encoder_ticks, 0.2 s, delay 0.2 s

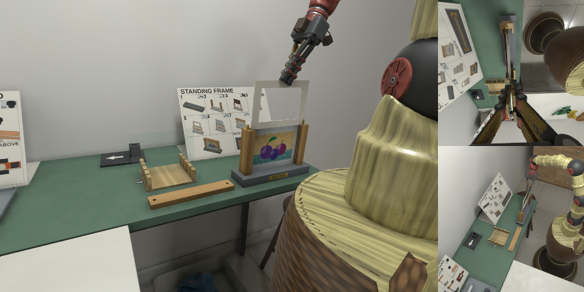R joints 49 4 17 102 24 72 -131, 404 -264 1116, 15 43 -89, -95 32 0, 2. Torso joints 214. Base. Camera 16 414 1163, 66 -67 -35, -71 -71 3
2607,2099,2245,3210,2326,2869,556,2,214,0,0,2048

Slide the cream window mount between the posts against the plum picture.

2607,2101,2250,3213,2327,2858,551,0,214,0,0,2048
